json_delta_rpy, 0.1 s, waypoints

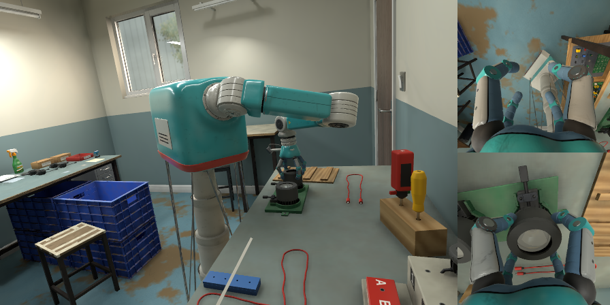R 324 -158 74, 1 -4 -100, 98 -20 1, 71, tips 0 -42 123, 43 0 123, 0 42 123, -41 0 122. L 306 398 155, -1 0 -100, 99 -17 -1, 63, tips 0 38 123, 38 0 123, 0 -38 123, -38 0 123. Base. Camera -368 -1034 453, 42 88 -23, 88 -46 -13

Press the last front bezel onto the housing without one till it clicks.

{"right": {"position": {"x": -1.1, "y": -2.0, "z": -13.0}, "rotation": {"roll": 0.4, "pitch": -0.3, "yaw": -0.1}, "grip": 0.45, "thumb": {"thumb_x": 0.0, "thumb_y": 28.6, "thumb_z": -8.5}, "index": {"index_x": -41.2, "index_y": 2.0, "index_z": -16.0}, "middle": {"middle_x": 0.0, "middle_y": -42.2, "middle_z": -17.8}, "ring": {"ring_x": 40.6, "ring_y": 2.0, "ring_z": -16.3}}, "left": {"position": {"x": 1.0, "y": -0.3, "z": -0.4}, "rotation": {"roll": -0.1, "pitch": -0.5, "yaw": 0.1}, "thumb": {"thumb_x": 0.0, "thumb_y": 0.2, "thumb_z": 0.0}, "index": {"index_x": -0.3, "index_y": 0.0, "index_z": 0.1}, "middle": {"middle_x": 0.0, "middle_y": -0.3, "middle_z": 0.0}, "ring": {"ring_x": -0.3, "ring_y": 0.0, "ring_z": 0.0}}, "base": {"forward": 0.3, "left": 0.0, "turn_left": 0.0}}
